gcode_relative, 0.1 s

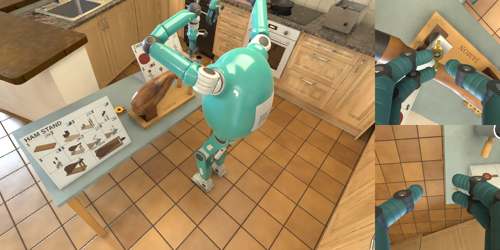R 517 -419 1142, 3 2 -100, 2 100 2, 34, tips 0 -26 145, 12 25 147, -12 25 147. L 322 10 1135, -1 1 -100, -60 80 1, 12, tips 0 18 145, 12 -13 146, -12 -9 146. Base. Camera -448 884 1788, 44 -50 -75, -72 -69 5

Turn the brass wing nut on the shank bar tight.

T1 G91 G1 X0.0 Y0.0 Z0.0 A0.0 B0.0 C0.0 S34.0
T2 G91 G1 X-0.9 Y0.3 Z1.2 A0.1 B0.0 C11.3 S15.7
T2 M100 (index) 0.0 -1.2 0.1
T2 M100 (middle) 0.0 -2.7 -0.1
